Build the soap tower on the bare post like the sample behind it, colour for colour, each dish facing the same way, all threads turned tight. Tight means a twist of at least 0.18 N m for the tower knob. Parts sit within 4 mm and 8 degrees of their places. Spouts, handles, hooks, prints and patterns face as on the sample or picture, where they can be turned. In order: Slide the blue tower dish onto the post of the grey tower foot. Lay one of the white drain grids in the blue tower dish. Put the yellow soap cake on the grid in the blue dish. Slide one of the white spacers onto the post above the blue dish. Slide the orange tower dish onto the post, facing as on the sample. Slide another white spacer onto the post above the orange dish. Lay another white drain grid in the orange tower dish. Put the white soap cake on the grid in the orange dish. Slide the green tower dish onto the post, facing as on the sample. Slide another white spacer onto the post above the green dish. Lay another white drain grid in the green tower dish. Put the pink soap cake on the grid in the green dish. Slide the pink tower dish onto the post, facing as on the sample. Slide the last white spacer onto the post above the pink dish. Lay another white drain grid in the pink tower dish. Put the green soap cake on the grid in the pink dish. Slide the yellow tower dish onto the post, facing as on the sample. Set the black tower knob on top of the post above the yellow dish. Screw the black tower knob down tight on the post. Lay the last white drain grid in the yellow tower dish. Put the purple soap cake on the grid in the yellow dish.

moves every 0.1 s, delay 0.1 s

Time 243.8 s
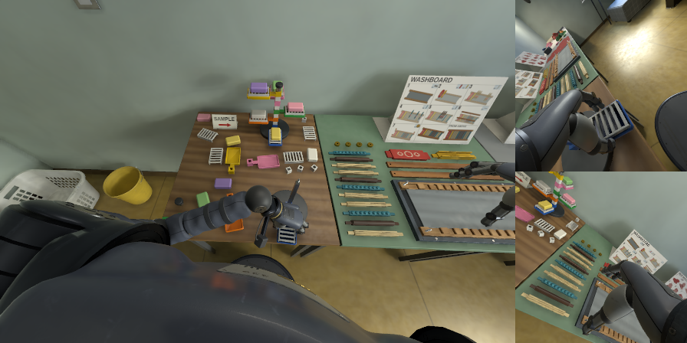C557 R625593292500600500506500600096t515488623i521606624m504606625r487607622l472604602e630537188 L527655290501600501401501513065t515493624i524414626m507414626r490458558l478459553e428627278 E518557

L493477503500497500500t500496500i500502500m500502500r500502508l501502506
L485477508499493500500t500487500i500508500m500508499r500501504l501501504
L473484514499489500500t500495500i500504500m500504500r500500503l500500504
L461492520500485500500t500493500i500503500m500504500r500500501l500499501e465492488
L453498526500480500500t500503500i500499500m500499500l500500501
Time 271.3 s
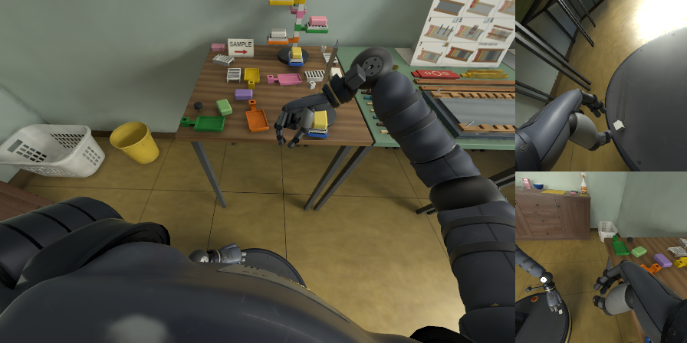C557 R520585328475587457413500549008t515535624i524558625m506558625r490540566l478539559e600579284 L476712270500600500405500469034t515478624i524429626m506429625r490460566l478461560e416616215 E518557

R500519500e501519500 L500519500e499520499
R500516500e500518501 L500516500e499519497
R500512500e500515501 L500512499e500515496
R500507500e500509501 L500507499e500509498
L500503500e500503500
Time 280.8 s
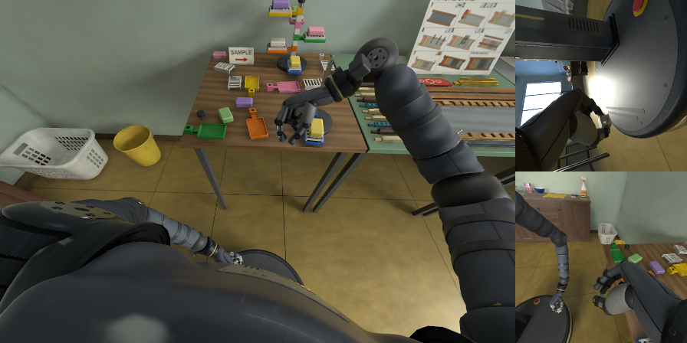C557 R520582328476587457413500549008t515535624i524558625m506558625r490540566l478539559e600577285 L478725272566571525465500594007t515468624i515437625m507455563r490458556l478459551e411617289 E518557

R500479500e500480500 L500479500e500479500
R500479500e500479500 L500479500e500479500
R500479500e500479500 L500479500e501479500
R500478500e500478500 L500478500e500479500
R500479500e500479500 L500479500e501479500
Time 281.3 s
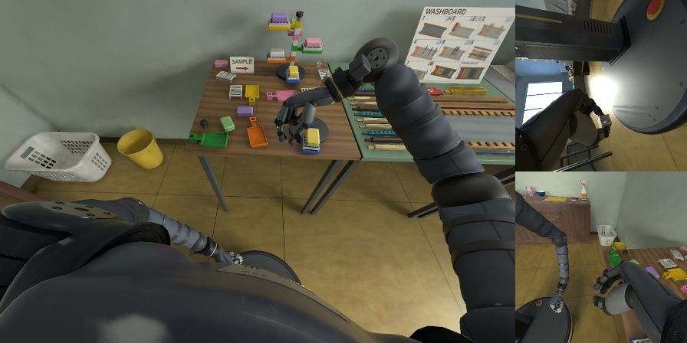C557 R520582328476587457413500549008t515535624i524558625m506558625r490540566l478539559e600577285 L478725272566571525465500594007t515468624i515437625m507455563r490458556l478459551e411617289 E518557

R500479500e500479500 L500479500e500479500
R500480500e500480500 L500480500e501480500
R500479500e500479500 L500479500e500479500
R500479500e500479500 L500478500e500479500
R500478500e500479500 L500478500e500479500
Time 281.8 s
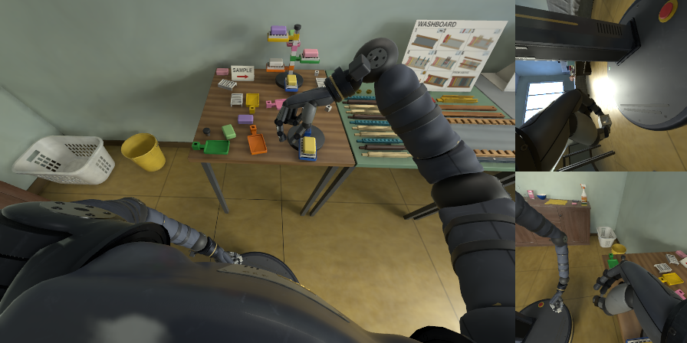C557 R520582328476587457413500549008t515535624i524558625m506558625r490540566l478539559e600577285 L478725272566571525465500594007t515468624i515437625m507455563r490458556l478459551e411617289 E518557

R500479500e500479500 L500480500e500479499
R500480500e501479499 L500480500e501480499
R501478499e501479500 L500478499e500479500
R501478499e500479500 L500478500e500479500
R500479500e500479500 L500479500e500479500
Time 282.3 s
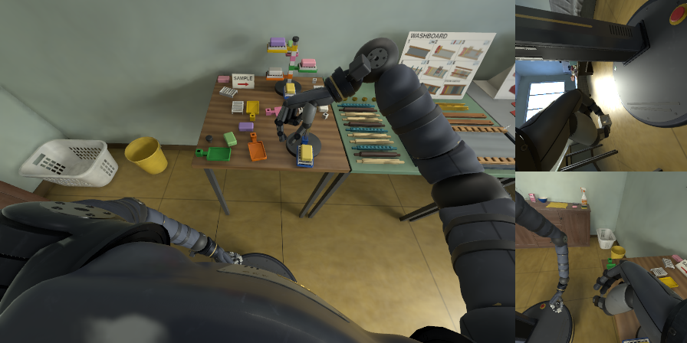C557 R520582328476587457413500549008t515535624i524558625m506558625r490540566l478539559e600577285 L478725272566571525465500594007t515468624i515437625m507455563r490458556l478459551e411617289 E518557

R500480500e500479500 L500480500e501480500
R500480500e500479500 L500480500e501480500
R500482500e500481499 L500482500e502481499
R500486500e500483498 L500486500e505484497
R500490500e500488499 L500490500e504489498
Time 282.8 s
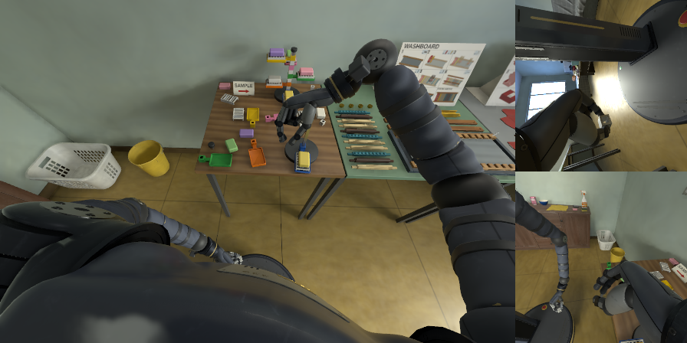C557 R520583328476587457413500549008t515535624i524558625m506558625r490540566l478539559e600576285 L478726272566571525465500594007t515468624i515437625m507455563r490458556l478459551e412616288 E518557

R500495500 L501494500e501494499
L500498500
R500499500
hold
hold
